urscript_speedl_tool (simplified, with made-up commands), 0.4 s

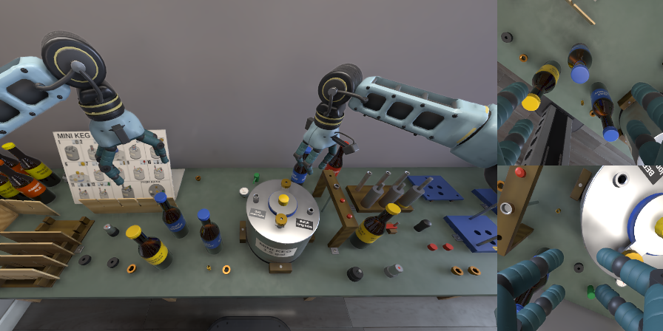R 182 357 360, 0 100 -1, -87 -1 -49, 27, tips 18 -21 131, 19 22 131, -19 21 131, -19 -22 131. L -259 297 298, 0 100 0, 75 0 66, 86, tips 19 51 131, 19 -51 131, -19 -51 131, -19 51 131. Base. Head 0 45. Camera 1369, 0 71 70, 100 0 0

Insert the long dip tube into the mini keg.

right: speedl(in_tool([0.048, -0.189, 0.072, 0.00, -0.01, 0.09]), a=5)
right: rq_move(195)
right: set_thumb([0.000, 0.000, 0.000])
right: set_index([0.000, 0.000, 0.000])
right: set_middle([0.000, 0.000, 0.000])
right: set_ring([0.000, 0.000, 0.000])
left: speedl(in_tool([-0.001, 0.001, 0.000, 0.00, 0.00, 0.00]), a=5)
left: rq_move(60)
left: set_thumb([0.000, 0.000, 0.000])
left: set_index([0.000, 0.000, 0.000])
left: set_middle([0.000, 0.000, 0.000])
left: set_ring([0.000, 0.000, 0.000])
set_base([0.000, 0.000, 0.000])
set_head([0.00, 0.00])
